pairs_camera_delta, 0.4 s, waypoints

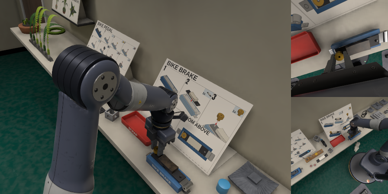R 42 191 834, -7 82 57, 58 50 -64, 26. Base. Camera 702, 6 -82 -57

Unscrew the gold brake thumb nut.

position x=+1 y=+0 z=+0 rotation rx=-2.0 ry=+24.6 rz=+17.2 grip=+15 | base forward=+0 left=+0 turn_left=+0.0
